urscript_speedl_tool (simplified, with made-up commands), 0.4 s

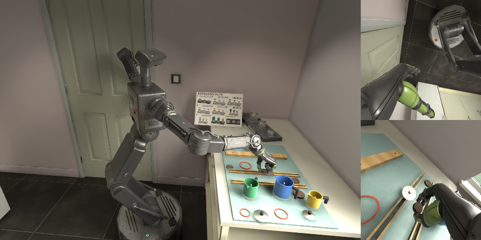R 464 711 910, 0 100 1, 100 0 4, 24, tips 15 27 124, 24 67 125, 6 65 125, -9 40 59, -21 40 53. L -351 623 1578, -65 30 -70, -9 -94 -32, 96, tips 15 12 123, 21 -106 124, 4 -106 125, -13 -107 122, -28 -104 102. Base. Camera 785, 1 42 91, 100 -2 0

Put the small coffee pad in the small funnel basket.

right: speedl(in_tool([0.185, 0.104, -0.059, 0.01, -0.01, 0.48]), a=5)
right: rq_move(228)
right: set_thumb([0.000, -0.014, 0.002])
right: set_index([0.002, 0.007, 0.001])
right: set_middle([0.000, 0.004, 0.000])
right: set_ring([-0.002, 0.004, 0.002])
right: set_little([-0.001, 0.002, 0.002])
left: speedl(in_tool([0.000, -0.001, -0.002, 0.00, 0.00, 0.00]), a=5)
left: rq_move(0)
left: set_thumb([0.000, 0.000, 0.000])
left: set_index([0.000, 0.000, 0.000])
left: set_middle([0.000, 0.000, 0.000])
left: set_ring([0.000, 0.000, 0.000])
left: set_little([0.000, 0.000, 0.000])
set_base([0.000, 0.000, 0.000])
